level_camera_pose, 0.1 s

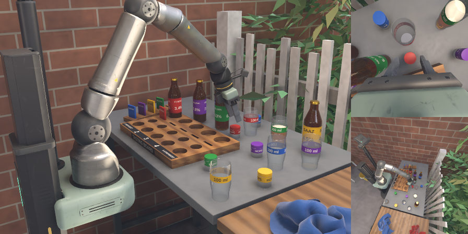R 212 434 1298, 32 94 9, 26 1 -97, 57. Base. Camera 522, -1 32 95, 100 3 0
R553609575532594509526501403057 B500500500

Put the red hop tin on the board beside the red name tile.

R553610574533594509526501403057
